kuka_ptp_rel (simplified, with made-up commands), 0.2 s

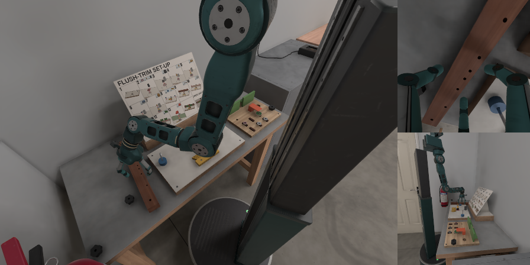R joints 4 5 86 35 -71 117, 448 36 29, 0 0 -100, -60 -80 0, 90, tips 0 -54 153, 47 27 153, -46 27 152. Torso joints 828. Base. Camera 17 343 709, 27 -63 -72, -94 -35 -5

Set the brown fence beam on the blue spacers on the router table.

PTP_REL {A1 -0.06, A2 0.07, A3 -1.98, A4 0.40, A5 1.61, A6 -1.13}
GRIP(89.9)
